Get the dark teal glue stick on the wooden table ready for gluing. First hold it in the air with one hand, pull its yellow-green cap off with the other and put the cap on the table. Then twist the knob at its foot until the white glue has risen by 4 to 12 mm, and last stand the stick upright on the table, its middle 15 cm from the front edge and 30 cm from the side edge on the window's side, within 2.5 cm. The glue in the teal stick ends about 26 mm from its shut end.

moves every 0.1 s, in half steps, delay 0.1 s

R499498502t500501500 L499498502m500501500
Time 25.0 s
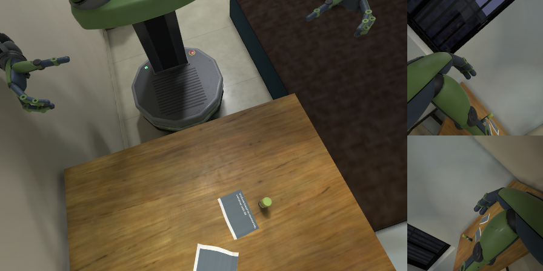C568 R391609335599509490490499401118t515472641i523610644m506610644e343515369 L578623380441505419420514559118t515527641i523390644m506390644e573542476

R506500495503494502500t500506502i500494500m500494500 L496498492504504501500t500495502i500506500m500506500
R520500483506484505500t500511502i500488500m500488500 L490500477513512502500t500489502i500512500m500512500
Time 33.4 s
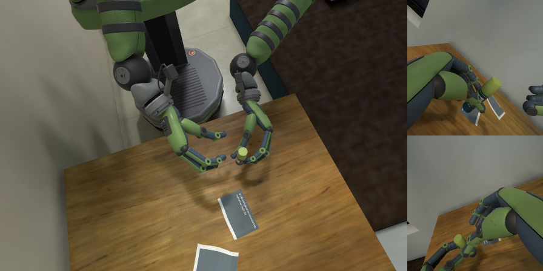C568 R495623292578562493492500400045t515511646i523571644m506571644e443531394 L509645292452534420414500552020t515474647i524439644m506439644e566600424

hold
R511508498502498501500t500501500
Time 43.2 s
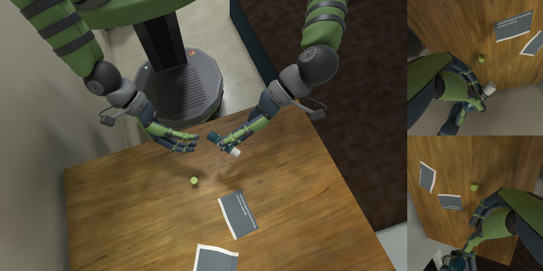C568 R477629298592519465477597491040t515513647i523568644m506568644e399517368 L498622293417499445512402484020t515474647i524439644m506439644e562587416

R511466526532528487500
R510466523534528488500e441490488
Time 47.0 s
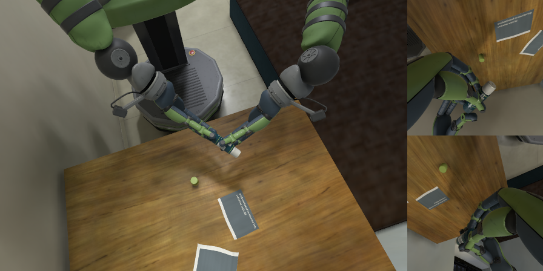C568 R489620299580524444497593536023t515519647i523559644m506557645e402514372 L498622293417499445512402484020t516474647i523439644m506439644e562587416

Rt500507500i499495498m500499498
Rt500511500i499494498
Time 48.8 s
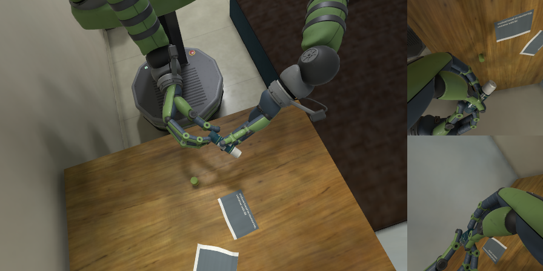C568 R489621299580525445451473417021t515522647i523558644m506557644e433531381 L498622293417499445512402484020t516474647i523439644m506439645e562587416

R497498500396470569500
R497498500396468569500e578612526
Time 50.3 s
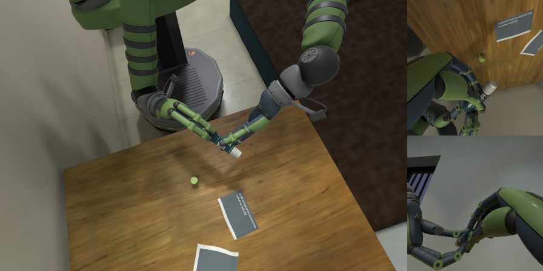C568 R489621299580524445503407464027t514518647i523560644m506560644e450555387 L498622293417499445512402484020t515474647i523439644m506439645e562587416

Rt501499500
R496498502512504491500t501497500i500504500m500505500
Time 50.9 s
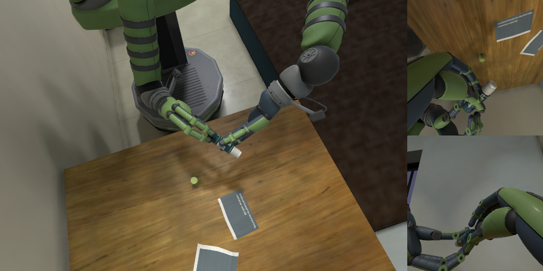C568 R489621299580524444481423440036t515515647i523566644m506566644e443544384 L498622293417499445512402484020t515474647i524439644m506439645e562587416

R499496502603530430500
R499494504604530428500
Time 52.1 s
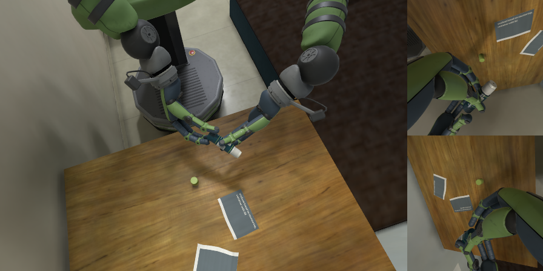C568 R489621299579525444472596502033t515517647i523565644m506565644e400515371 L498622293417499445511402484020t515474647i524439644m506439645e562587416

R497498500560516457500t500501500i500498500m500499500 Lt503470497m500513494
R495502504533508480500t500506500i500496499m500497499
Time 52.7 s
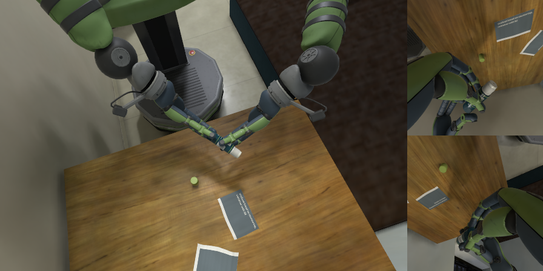C568 R489620299579524444497593536028t515520647i523563644m506562643e402514372 L498622293417499445512402484020t515474647i524439644m506439645e562587416

Rm500495500
Rm500494500
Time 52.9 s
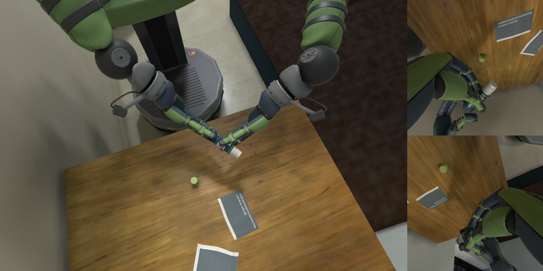C568 R489620298580524444497593536026t515520647i523563644m506559644e402514372 L498622293417499445512402484020t515474647i524439644m506439645e562587416

Rt500502500m500499499
Rt500506500i500497499
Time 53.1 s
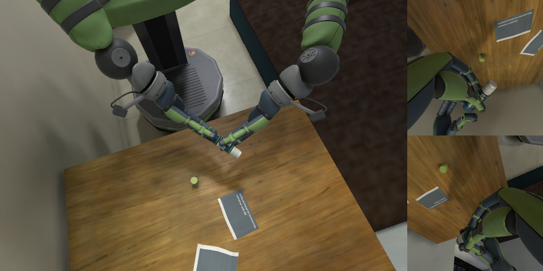C568 R489620299580524444497593536025t515520647i523563644m506557644e402514372 L498622293417499445512402484020t515474647i524439644m506439645e562587416

Rt500508500i499496499m500499498
Rt500506500
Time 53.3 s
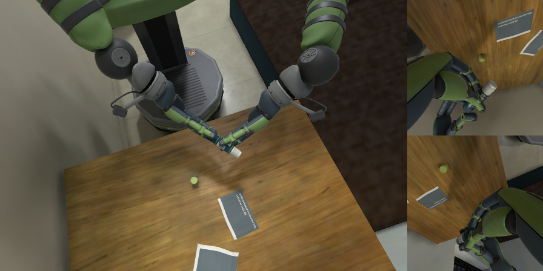C568 R489620298580524444497593536023t515522647i523561643m506559644e402514372 L498622293417499445511402484020t515474647i524439644m506439645e562587416

R496498502478494513500t500506501m500496499
R498500503450484533500t500507500i500496499
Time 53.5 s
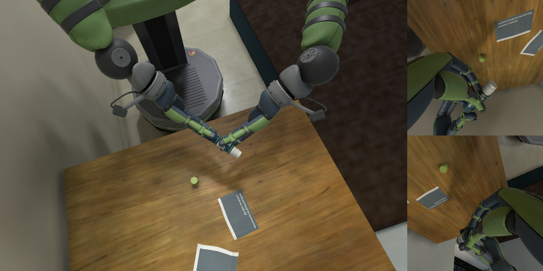C568 R489620298580524444495594534022t515523647i523561643m506558644e401514372 L498622293417499445511402484020t515474647i524439644m506439645e562587416

R498500503425478554500m500496499e495504494
R498500503410474563500t500507500i500495499m500495498e516510499
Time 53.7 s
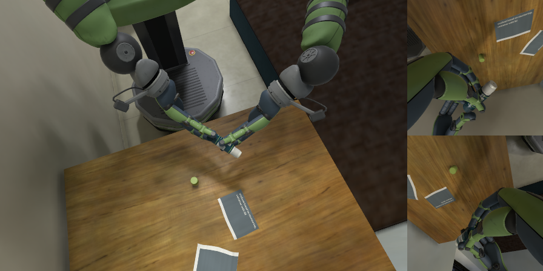C568 R489620299580524445485597519022t515523647i523561643m506558644e401514371 L498622293417499445511402485020t515474647i524439644m506439645e562587416

R499498502401472568500t501509500
R500498503397470570500t501511500i499495498
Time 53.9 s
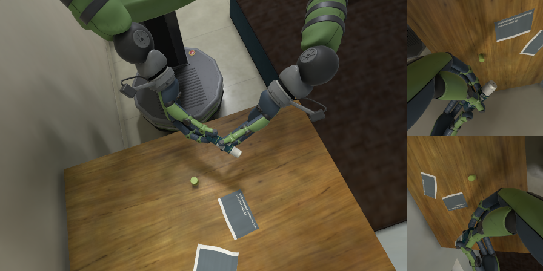C568 R489621299580524445461590483021t515523647i523560643m506558644e403515372 L498623293417499445511402485020t515473647i524439644m506438645e562587416

R500496503396470572500i499495498
R499498502394470571500m500495498
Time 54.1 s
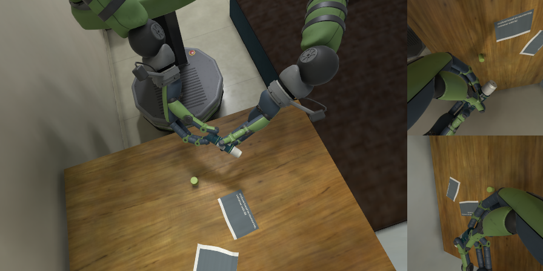C568 R489621299580525445446570453021t515523647i523561643m506558644e411516375 L498622293417499445511402485020t515474647i524439644m506439645e562587416

R497498500396470569500i499494498
R497498500396470569500
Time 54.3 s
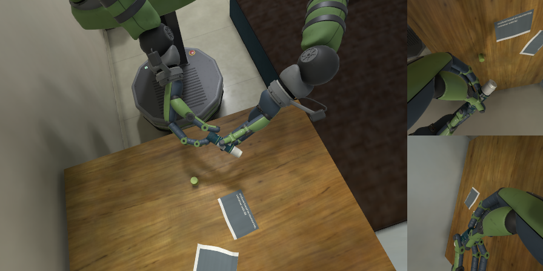C568 R489621299580525445441547435021t515523647i523561643m506558644e415518377 L498622293417499444512402485020t515474647i524439644m506439645e562587416

R497498500396470569500
R499498502396470569500 Lt504470497
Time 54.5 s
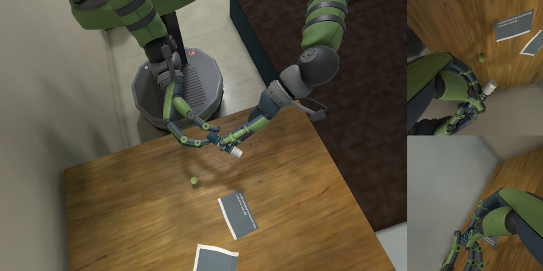C568 R489621299580525445443501418021t515523647i523561643m506558644e429526381 L498622293417499444512402484020t515474647i524439644m506439645e562587416

R498498503396470569500e600600530
R496496502396470569500
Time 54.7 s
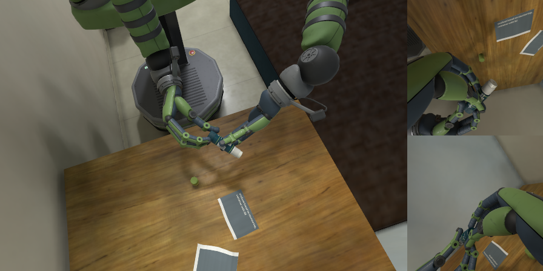C568 R489621299580525445451473417021t515523647i523561643m506558644e433530382 L498622293417499444512402484020t516474647i524439644m506439645e562587416

R496496502396470569500
R497498500396470569500e572616527
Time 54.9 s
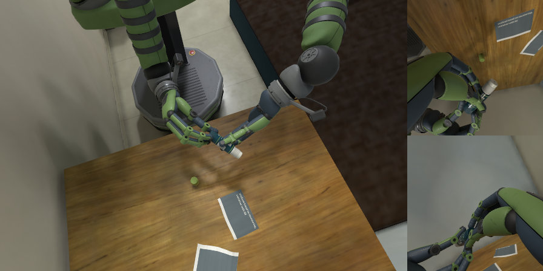C568 R489621299579525445473432431021t515523647i523561643m506558644e445543386 L498622294417499445512402484020t517474647i523439644m506440644e562587416

R497498500410472560500
R498498503441482538500
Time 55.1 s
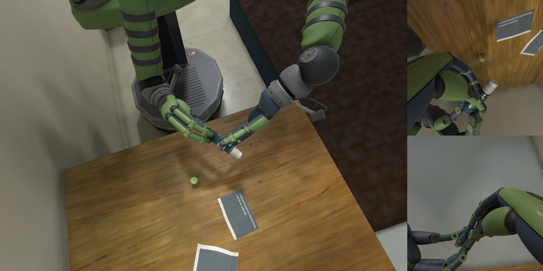C568 R489621299579525444495412454021t515523647i523561643m506558644e450553388 L498622294417499445512402484019t517474647i523439644m506440644e562587416

hold
hold
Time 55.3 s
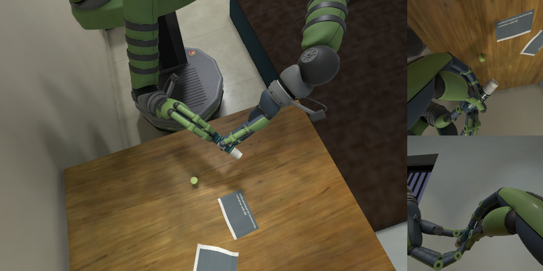C568 R489621299579525444503407463021t515523647i523561643m506558644e452555389 L498622294417499445512402484020t517474648i523439644m506440644e562587416

Lt501469496
hold
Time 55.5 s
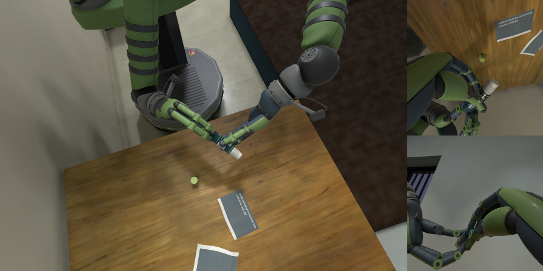C568 R489621299579524444503407465021t515523647i523561643m506558644e452556389 L498622294417499445512402484020t517474647i523439644m506440644e562587416

Rt500506501i500497499m500497499
Rt500501500i500499500m500499500
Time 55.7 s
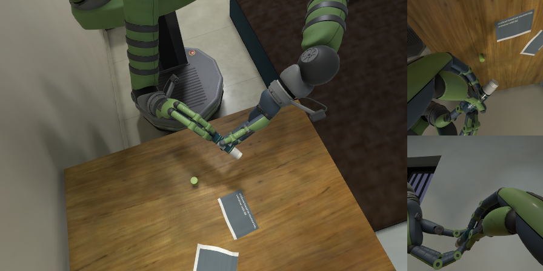C568 R489621299579524444503407464021t515523647i523561643m506558644e452556389 L498622294417499445512402484020t516474647i523439644m506440644e562587416

Rt500499500i500501500m500501500
Rt500499500i500502500m500502500
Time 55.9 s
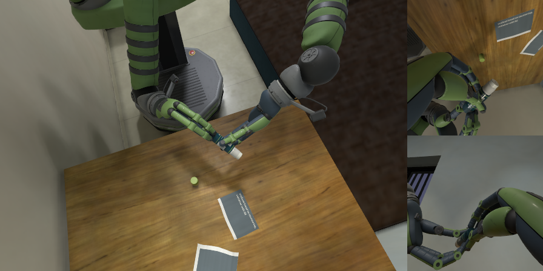C568 R489621299579524444503407464023t514521647i523561643m506559644e452556389 L498622294417499445512402484020t516474647i523439644m506440644e562587416

Rt501499500i500503500m500503500
Rt501498500i500503500m500503500
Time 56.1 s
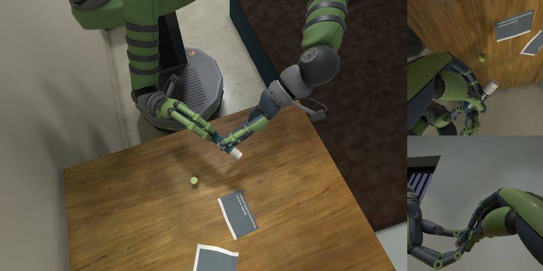C568 R489621299580524444503407464026t514521647i523563643m506561644e452556389 L498622293417499445512402484020t516474647i523439644m506440644e562587416

Rt501497500m500503500
Ri500499500
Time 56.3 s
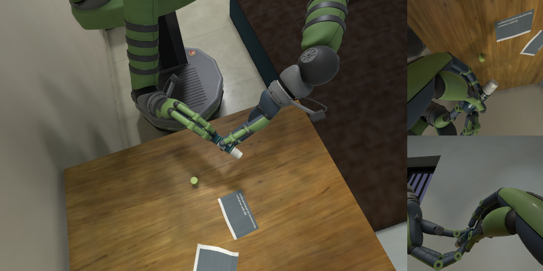C568 R489621299580524444503407464029t515519647i523564643m506562644e452556389 L498622293417499445512402484020t516474647i523439644m506440644e562587416

R488496506t500496500i500501500m500505500
R464488521t500493499i500506500m500508499
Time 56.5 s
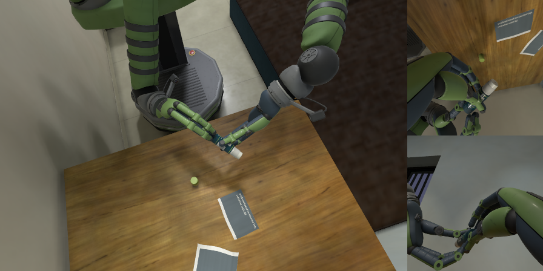C568 R489621299580524444503407464032t515517647i523564643m506564644e452556389 L498622293417499445512402484020t516474647i523439644m506440644e562587416

R437480538505500496500 L499500502497500498500
R417476548513504490500t500496500 L499506504491498488500
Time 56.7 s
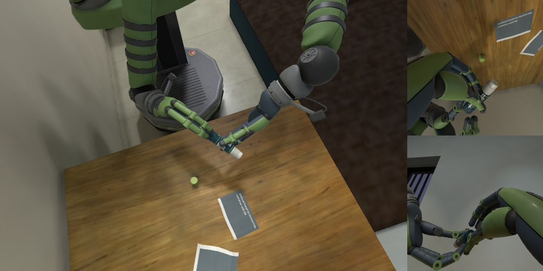C568 R484620302580524444502407463040t515514646i523569643m506570644e451554389 L498622293417499445511402485020t516474647i523439644m506440644e562587416

R410476547522506484500e480450497 L501514508485498476500
R418480536527508480500 L502520511481498468500
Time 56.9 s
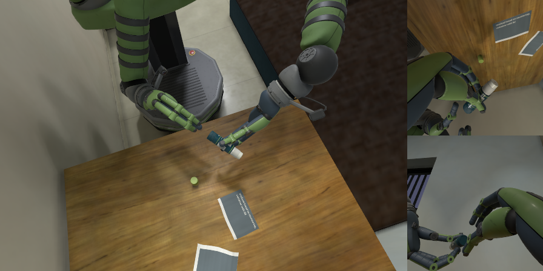C568 R479618305580524444499408460043t515512646i523570643m506571644e450551389 L499623294417500444508401487020t516474647i523439644m506440644e562587416

R428482526531508478500 L502524511479498464500
R437486520532510477500 L502524511478498463500
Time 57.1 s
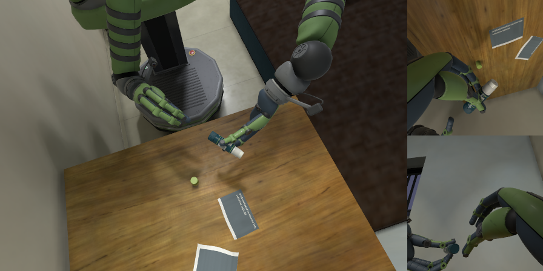C568 R472617308580524444493412452044t515511646i523570643m506571644e448547389 L499626294418505444498400493020t516474647i523439644m506439644e563584418

R438486516532510477500 L502524511476498462500
R440488517532510477500m500499500 L502524511476498462500
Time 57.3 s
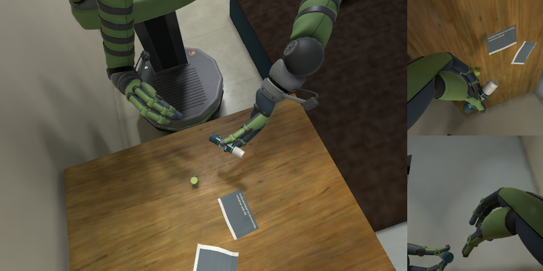C568 R465615310580524444483420442044t515511646i523570643m506571644e443540387 L500629295419512442484401502020t516474647i523439644m506439644e565578420

R439488514532510477500 L503526512476498462500
R441488516534510475500e457450488 L502526511477498460500t501469496
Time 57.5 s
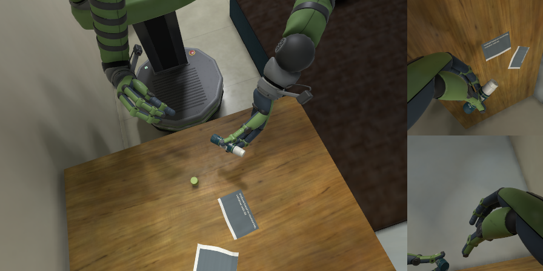C568 R460614311580524444476428435044t515511646i523570643m506570643e440535385 L500632296421516441473404509020t516474647i523439644m506439644e565573421

R442488514532510477500 L500524513478498463500
R451488516529508482500 L500520510481498466500
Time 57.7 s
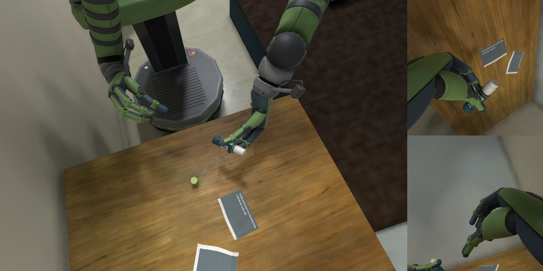C568 R455613312580523444469437429044t515511646i523570643m506570643e436531384 L501635297424521439462409515020t515474647i523440644m506439644e564566420

R456490512524506485500 L502518511481498468500
R464492511518506489500 L500516510485498474500e452414471
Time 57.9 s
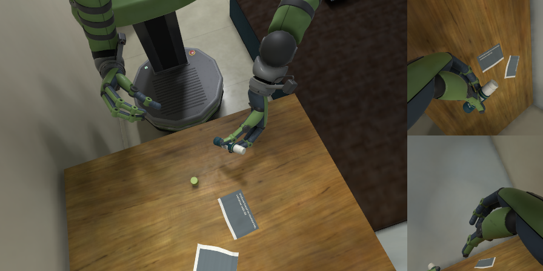C568 R451612314580524444465444425044t515511646i523570643m506570643e432527383 L501637298426525437453414520020t514474647i523440644m506439644e560558418

R472494507513504490500 L499514512487500478500e472452484
R481494506510504493500 L497514510489500482500e500504497
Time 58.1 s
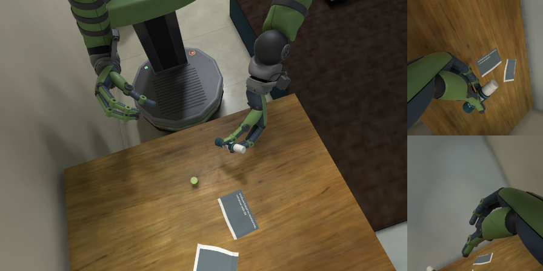C568 R449612314579524444462449423044t515511646i523570643m506570643e430525383 L501638298428527436448418524020t514474647i523440644m506439644e556551416

R485496506508502493500 L501514508487500480500e521540508
R489496504 L500516507485498476500e536566519
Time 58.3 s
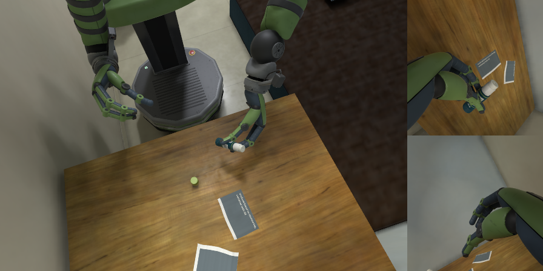C568 R447612314579524444460452422044t515511646i523570643m506570643e428524383 L501640299430529435443422527020t514474647i523440644m506439644e558554417

R492498504502500497500 L501520508480498470500
L502522511478498466500
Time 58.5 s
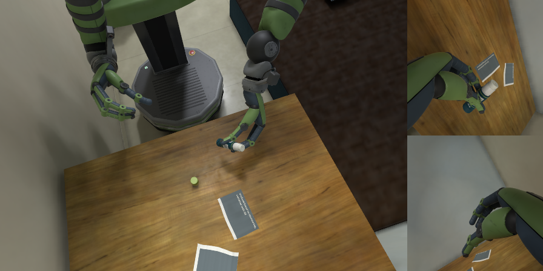C568 R447612315580524444459453422044t515511646i523570643m506570643e428524382 L502642300432532433437429530020t514474647i523440644m506439644e561560419

L502524511475498464500
L502524511476498462500t504469497
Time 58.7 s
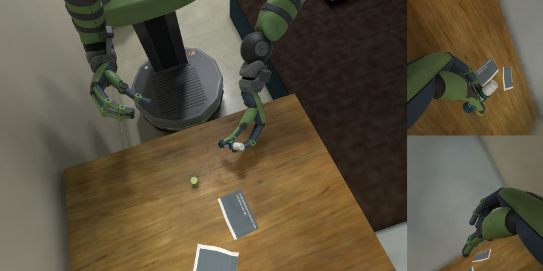C568 R447612315580524444459453422044t515511646i523570643m506570643e428524382 L502644300436534431429438535020t514474647i523440644m506439644e564568420

L502526511476498462500
R497498500 L500526513475498464500
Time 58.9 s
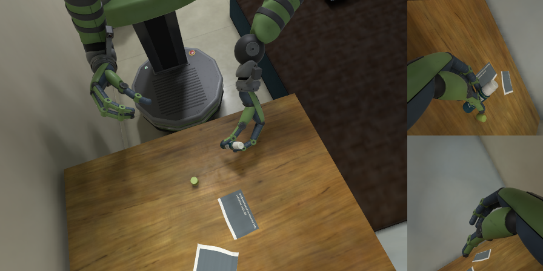C568 R447612315580524444459453422044t515511646i523570643m506570643e428524382 L503647301441536428423450538020t515474647i524440644m506439644e565574421

L500528513475498464500
L499528512475498464500
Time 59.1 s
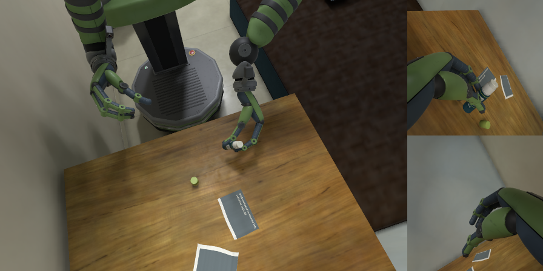C568 R447612315580524444459453422044t515511646i523570643m506570643e428524382 L503649302445537425417461541020t515474647i524440644m506439644e566580421

L499528512476498462500
L499532514476498462500
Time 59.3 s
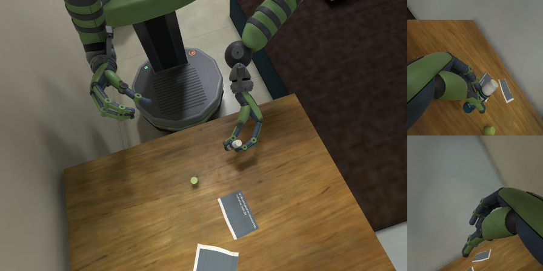C568 R447612315580524444459453422044t515511646i523570643m506570643e428524382 L504652303450538422414474543020t515474647i524440644m506439644e565584421

L500534513476498462500e491570496
L502542511478498466500e490572497
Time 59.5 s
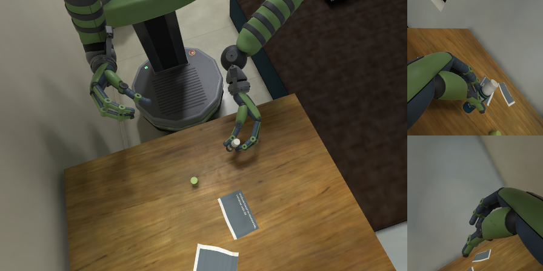C568 R447612315580524444459453422044t515511646i523570643m506570643e428524382 L504655304455538419411487544020t515474647i524440644m506439644e565590420

L500552510480498470500e485572494
L498558509484498478500
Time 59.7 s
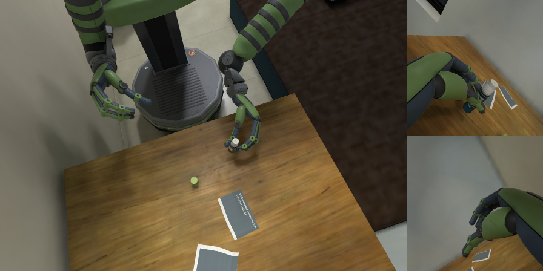C568 R447612315580524444459453422044t515511646i523570643m506570643e428524382 L505659304459537417410499544020t515474647i524440644m506439644e564596420

L496560505
L498552503
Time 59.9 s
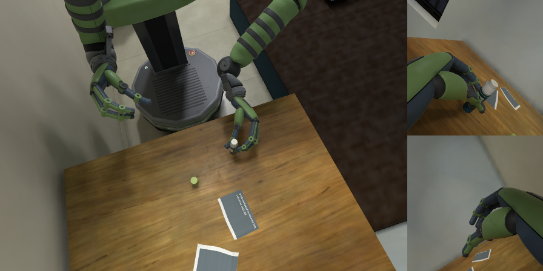C568 R447612315580524444459453422044t515511646i523570643m506570643e428524382 L505665305461535415410505543020t515474647i524440644m506439644e562601419

L499542502
L499526502
